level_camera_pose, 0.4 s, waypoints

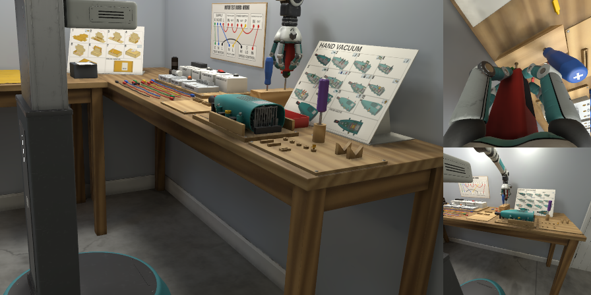R 256 167 1794, 0 100 0, -61 0 79, 39, tips 0 -27 145, 24 -6 145, 17 24 145, -15 22 145, -27 -8 146. Base. Camera 1179, 1 27 96, 100 -4 0
R564542699500600500439500579039t500500500i500500500m500500500r500500500l500500500 B500500500

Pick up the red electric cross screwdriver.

R563526691500600500439500579024t500540468i451514450m469457451r528458452l552515447
